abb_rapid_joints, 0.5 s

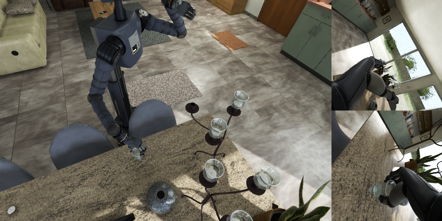R joints -24 17 46 104 -123 61 106, 326 -537 95, 20 -33 -92, 91 41 5, 39, tips 16 18 124, 21 70 125, 4 73 125, -13 71 122, -28 67 109. L joints 62 28 -12 143 53 -85 136, 410 65 708, 23 -97 13, -97 -21 16, 96, tips 15 12 123, 21 -106 124, 4 -106 125, -13 -107 122, -28 -104 102. Torso joints 803. Camera 621 -932 1087, -18 60 -78, 95 30 1
T_ROB_R: MoveAbsJ [-24.4,17.0,45.9,104.3,-122.9,60.7,106.1], vmax, fine, tool0;
T_ROB_R: g_MoveTo 38.6;
T_ROB_R: Set_thumb [15.9,18.0,124.3];
T_ROB_R: Set_index [20.6,70.3,125.1];
T_ROB_R: Set_middle [3.9,72.9,125.1];
T_ROB_R: Set_ring [-12.9,70.9,121.6];
T_ROB_R: Set_little [-27.7,67.5,109.3];
T_ROB_L: MoveAbsJ [61.9,27.9,-11.6,143.4,52.9,-85.1,136.3], vmax, fine, tool0;
T_ROB_L: g_MoveTo 96.0;
T_ROB_L: Set_thumb [15.0,11.9,123.1];
T_ROB_L: Set_index [21.1,-105.6,124.2];
T_ROB_L: Set_middle [4.0,-106.2,125.3];
T_ROB_L: Set_ring [-12.6,-106.9,121.5];
T_ROB_L: Set_little [-28.2,-104.4,102.2];
Set_torso [803.2];

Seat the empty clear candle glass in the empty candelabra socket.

T_ROB_R: MoveAbsJ [-24.6,24.0,50.2,115.4,-121.2,72.6,117.1], vmax, fine, tool0;
T_ROB_R: g_MoveTo 22.8;
T_ROB_R: Set_thumb [15.9,41.3,118.7];
T_ROB_R: Set_index [20.2,57.8,122.2];
T_ROB_R: Set_middle [3.7,65.7,123.1];
T_ROB_R: Set_ring [-12.6,68.7,121.0];
T_ROB_R: Set_little [-27.6,67.0,109.3];
